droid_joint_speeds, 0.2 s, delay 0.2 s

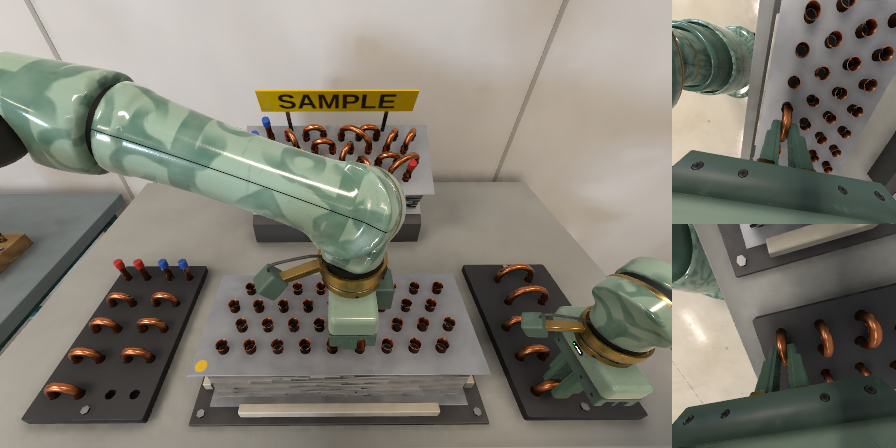R joints 74 77 -84 128 -135 95 -66, 363 -334 48, 0 -1 -100, 100 0 0, 12. L joints 119 8 -108 109 128 -83 30, 382 -17 157, 1 0 -100, 100 1 1, 12. Torso joints 282. Base. Head 0 41. Camera 173 0 526, 76 0 -65, 0 -100 0

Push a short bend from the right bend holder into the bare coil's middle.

[0.35, 0.04, 0.23, 0.12, 0.19, 0.53, -0.24, 1.00, 0.18, 0.07, 0.11, 0.01, 0.27, -0.13, -0.05, 0.76, 0.001, 0.000, 0.000, 0.00, 0.00, 0.00]
